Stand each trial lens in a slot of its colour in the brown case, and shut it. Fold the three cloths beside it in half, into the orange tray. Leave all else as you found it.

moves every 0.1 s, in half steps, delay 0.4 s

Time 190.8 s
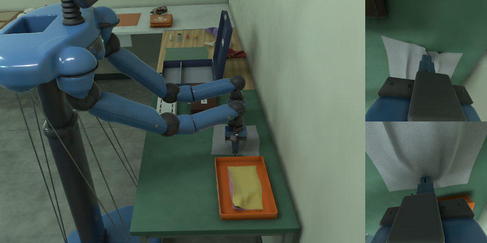C534 R544770575501600500600500494002e472705541 L551765624500600500600500491000e471714621

L455502507
L452502508
L450502507
L453502506
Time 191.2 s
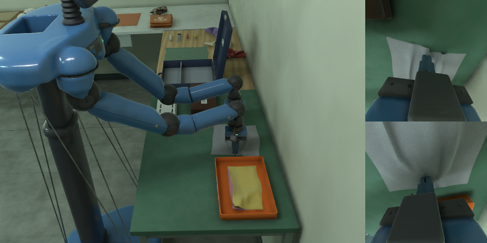C534 R544770575500600500600500494002e472705541 L547765624501600500600499491000e468718621

L459510507
L467518507
L480522503
L494520499
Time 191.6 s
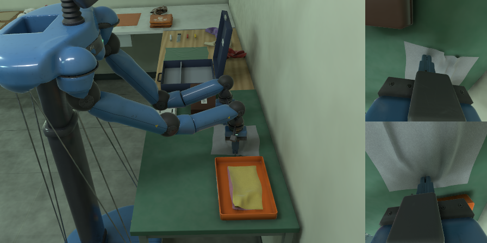C534 R544770575500600500600500494002e472705541 L536765626501600500600499491000e458725621

L498512499
hold
hold
hold
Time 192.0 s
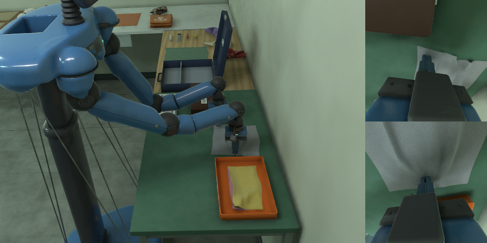C534 R544770575501600500600499494002e472705541 L529768627501600500600499491000e451729622

hold
L503502499
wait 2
L500502500
L500504500
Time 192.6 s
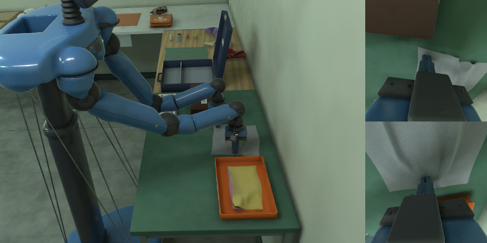C534 R544770575501600500600499494002e472705541 L528769627500600500600500491000e451729622

L502506501
L503506499
hold
L500506500
L497504501
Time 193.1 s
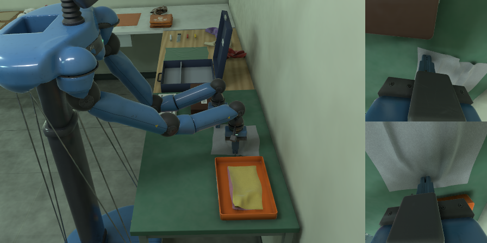C534 R544770575501600500600499494002e472705541 L528770627500600500600500491000e451729622

L493504501
L488506500
L486506501
L486506501
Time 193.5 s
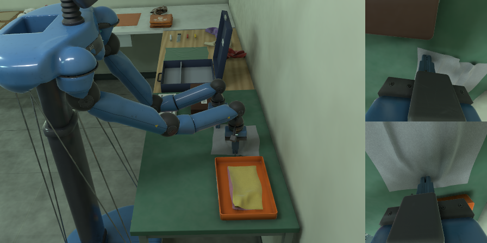C534 R544770575501600500600499494002e472705541 L528770627501600500600499491000e451729622

L484506500
L484506500
L483506502
L483506502
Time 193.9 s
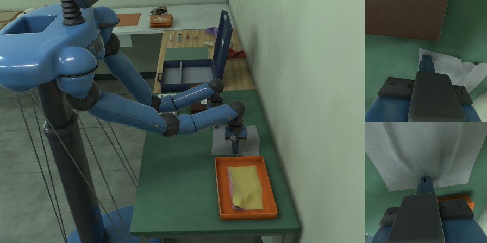C534 R544770575501600500600500494002e472705541 L526770627501600500600499491000e449730622

L483506502
L484506500
L486506501
L486506501
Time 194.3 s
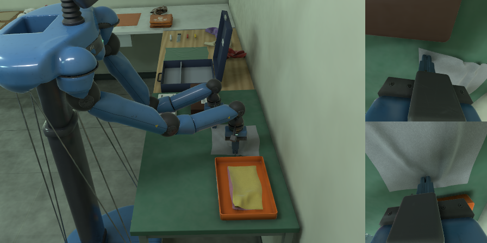C534 R544770575501600500600500494002e472705541 L524770627501600500600499491000e446732622

L488508500
hold
L495506502
hold
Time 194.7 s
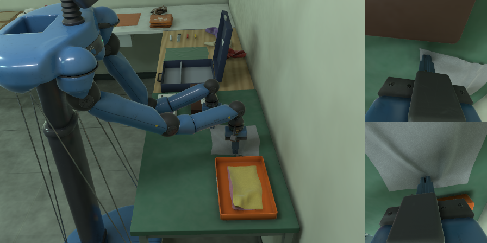C534 R544770575501600500600499494002e472705541 L521770628501600500600499491000e444733621

L496506500
hold
hold
L500498500
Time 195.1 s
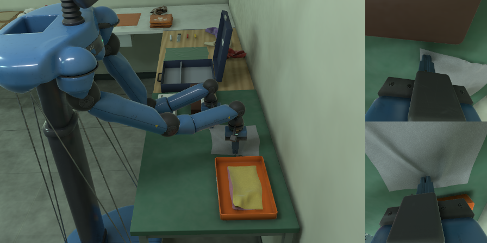C534 R544770575501600500600499494002e472705541 L520770628501600500600499491000e443733621

L497494501
L500486500
L505480498
L514476496
L518480496
L515488497
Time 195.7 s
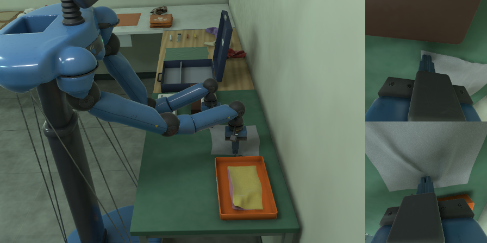C534 R544770575501600500600500494002e472705541 L519769628500600500600499491000e443733621

hold
hold
hold
hold
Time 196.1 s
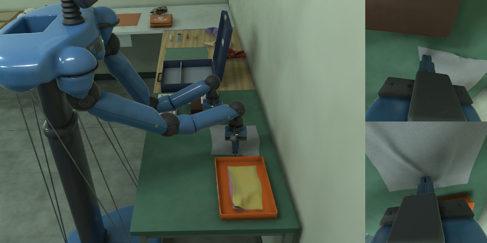C534 R544770575501600500600499494002e472705541 L522764627501600500600499491000e446732622

L510500499500500500540
L518498496500500500540
L532496493500498500540
L544496490500498500540
L550498489500498500540
L552498490500498500534
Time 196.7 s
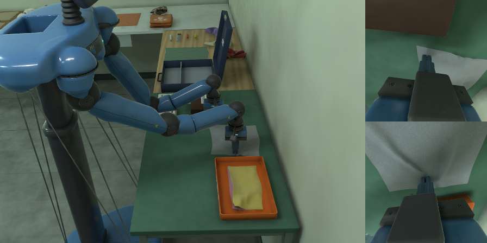C534 R544770575501600500600499494002e472705541 L523764627500600500600500491000e448731622

L552498490
L552498490
L545506489500498500500
L537514491
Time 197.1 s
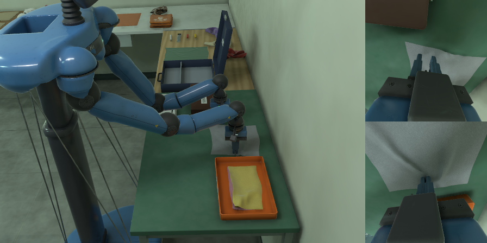C534 R544770575501600500600499494002e472705541 L532764625500600500600500492030e455727621

L523520497
L508520498
hold
L500502500
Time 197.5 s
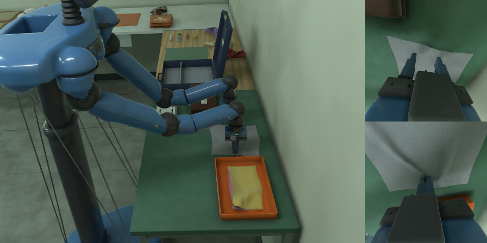C534 R544770575501600500600499494002e472705541 L543764623500600500600500493050e465720620

hold
hold
hold
L503506499
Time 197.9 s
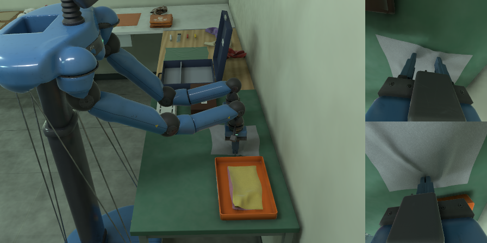C534 R544770575500600500600500494002e472705541 L546767623500600500600500493050e467718620

L505510498
L505508498
L504508500
hold
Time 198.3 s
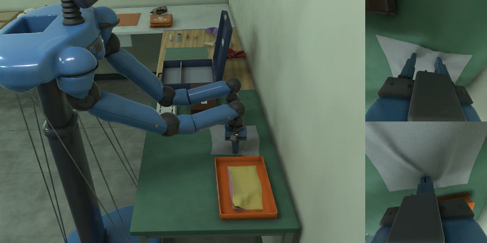C534 R544770575501600500600500494002e472705541 L546767623500600500600500493050e467719620

hold
hold
L500502500
L501504498
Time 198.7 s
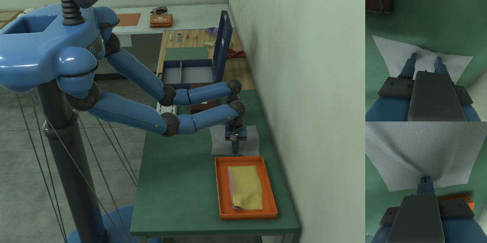C534 R544770575501600500600500494002e472705541 L546769623500600500600500493050e467718620

L503504499
L502504501
L500504500
L500506500
L500506500
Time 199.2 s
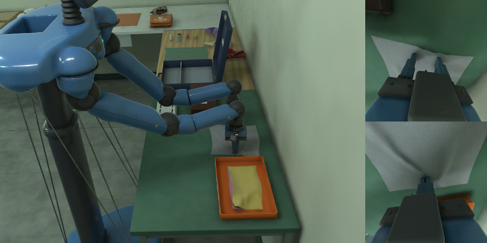C534 R544770575501600500600499494002e472705541 L547770623500600500600500493050e467718620

hold
L500508500
hold
L500506500
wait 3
L501506498500498500495
hold
hold
L500506500500500500495
hold
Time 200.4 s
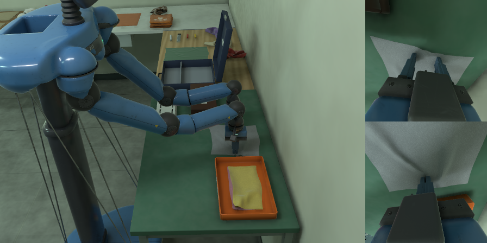C534 R544770575501600500600499494002e472705541 L547770623500600500600500493050e467718620

L500508500500500500495
hold
L501506498499500502495
hold
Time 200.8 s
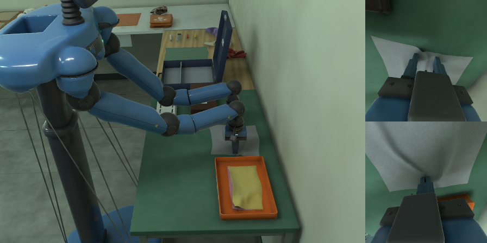C534 R544770575501600500600499494002e472705541 L547770623500600500600500494042e467718620

L502508501500500500495
L500508500
L500506500500502500495
hold
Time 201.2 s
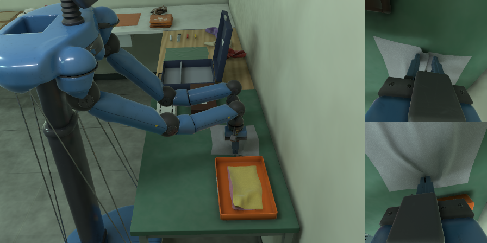C534 R544770575501600500600499494002e472705541 L546770623500600500600500494032e467718620

L500508500500500500495
hold
L500508500499500502495
hold
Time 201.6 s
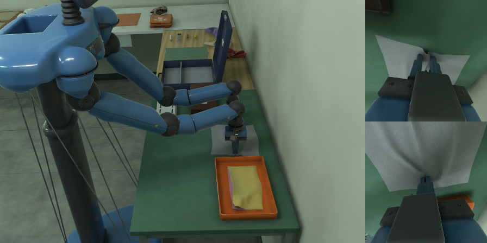C534 R544770575501600501600499494002e472705541 L547770623500600500600500494023e467718620

L500508500500500500496
hold
L500508500500500500497
hold
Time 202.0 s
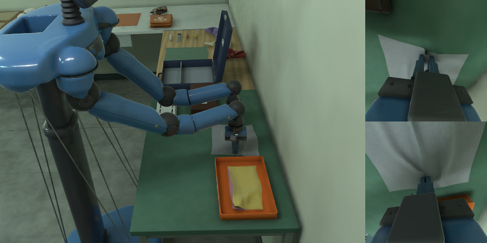C534 R544770575501600500600499494002e472705541 L547770623500600500600500494014e467718620

L500508500499500502497
hold
hold
hold
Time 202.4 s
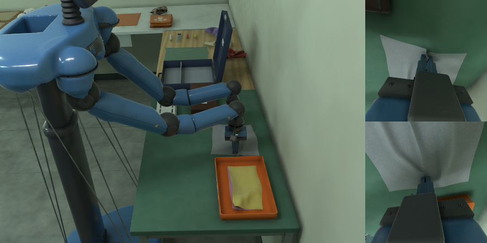C534 R544770575501600500600499494002e472705541 L547770623501600500600499494007e467718620

hold
hold
hold
L500510500
hold
L500508500
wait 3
R499502497498498499500 L500502500500498500500
R497494496 L500496500501498498500
R499484497499498497500 L500484500500498496500
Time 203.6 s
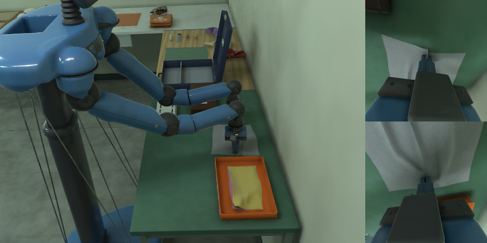C534 R544770575501600500600499494002e472705541 L547770623500600499600500494002e467718620

R500474500499498493500 L498472499499498493500
R498464499499500493500 L497464501499500493500
R498458499499500490500 L497458501500500491500
R500452500499500490500 L500454500499500490500
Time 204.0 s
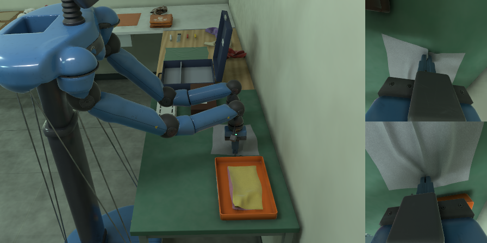C534 R544769575501600500600499495002e471706541 L547769623501600500600499495002e467719620

R497452501499500490500 L500452500499500490500
R500452500499500490500 L500452500501500489500
R500452500499500490500 L500452500501500489500
R501452498500500488500 L501450498499500490500
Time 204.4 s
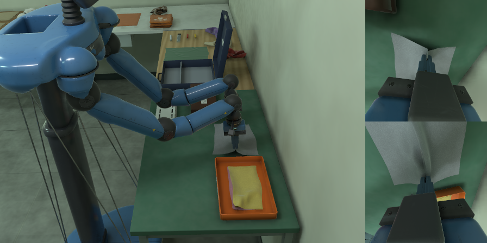C534 R544761575508600499600492495002e468709540 L547761623508600499600492496002e464720620

R501452494500500488500 L503450495498500487500
R504452489499500486500 L504452489499500486500
R508454486499500481500 L506454485499500481500
R511456481498498478500 L509456480500498479500
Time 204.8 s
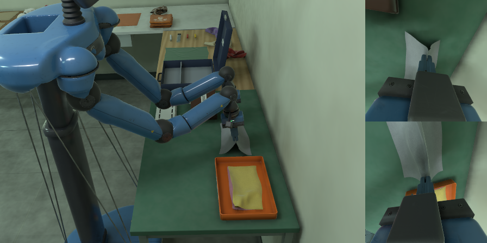C534 R544750575516599499599484495002e465712541 L547750623516599499599484495002e463722620

R511458476498498478500 L510460478498498478500
R511460476498500478500 L510462478498500478500
R512464479500500479500 L510464478500500479500
R511470481498500483500 L509468480501500482500
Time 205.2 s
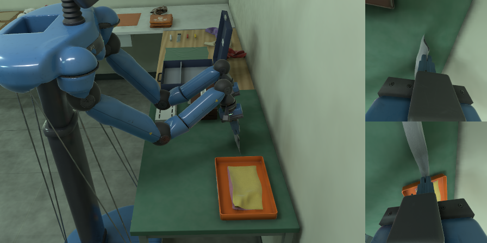C534 R545740572529596499596471496002e463714540 L548739620529596498596471496002e462722620

R507478483499500486500 L506476485499500486500
R506482490500500488500 L506482490499500490500
R504486493499500493500 L504488493499500493500
L502492497
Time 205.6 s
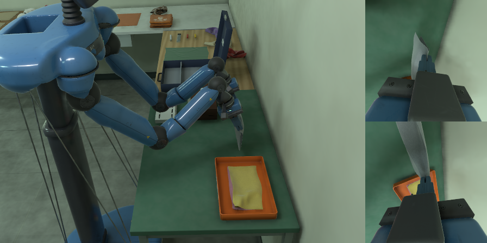C534 R548731567544590498590456497002e460717538 L550731615544590498590456496002e460724618

hold
R500500500
hold
hold
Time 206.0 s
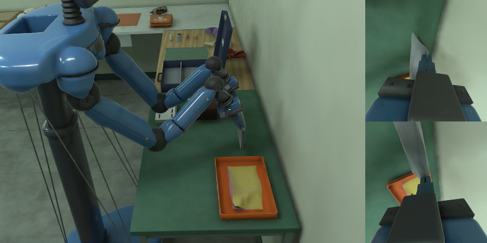C534 R549727565550587498586450497002e459719536 L551727613550587498587450497002e458725616

hold
hold
L498498499
hold
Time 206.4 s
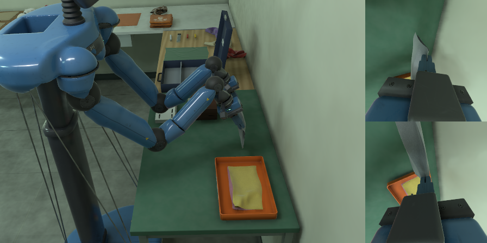C534 R549727565550587498587450497002e459719536 L551727613550587498587450497002e458725616

hold
hold
hold
R500500496 L500500496
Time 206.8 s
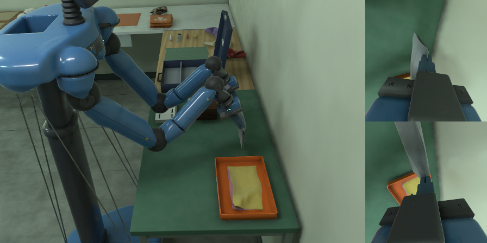C534 R549727565550587498587450497002e459719536 L551727613550587498587450497002e458725616

R500500488499500497500 L500500488
R502500480 L501500482499498497500
R502498476501500498500 L501498478500498496500
R503498470500500496500 L502498471
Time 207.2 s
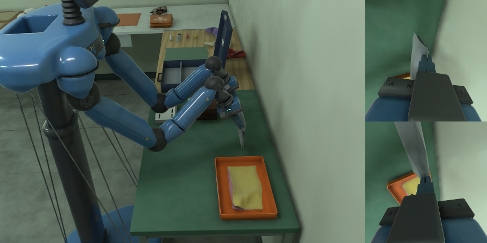C534 R549727565550587498587450497002e459719536 L551727613550587498587450497002e458725616

R505498466 L502498467499500497500
R505500462500498496500 L504500461500500496500
R504500456500498496500 L504500456501500494500
R503500449500500496500 L505498450498500495500
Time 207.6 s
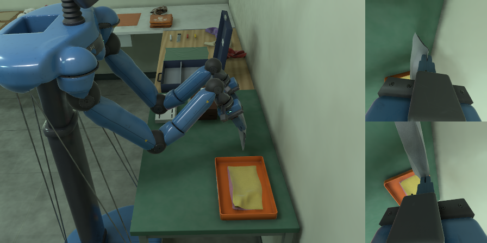C534 R550727560551586498586448497002e458720534 L552727608551586498586449497002e458725615

R506498444498500495500 L505498446498500495500
R507498442499500493500 L504498443499500493500
R506498439499500493500 L504498440499500493500
R506500439498500495500 L504500440499498493500
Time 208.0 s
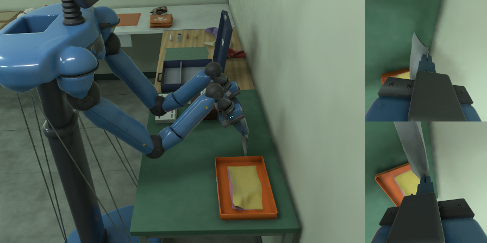C534 R551727551554584499584446498002e457723530 L553727599554584498584446497002e457725611

R506500439499500493500 L506498439499498493500
R506498439499498493500 L506498439501500494500
R507498438499498493500 L506500439501500494500
R506498439501500494500 L504500440499500493500
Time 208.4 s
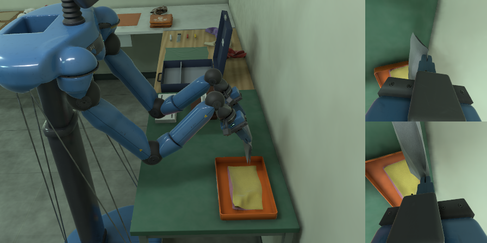C534 R552727538558581498581442498002e455725524 L554727586558581498581442498002e457725606

R506500439499500493500 L504498440499500493500
R506500439498500495500 L505498441499500493500
R506498439498500495500 L505498441498500495500
R506498439499500493500 L505500438498500495500
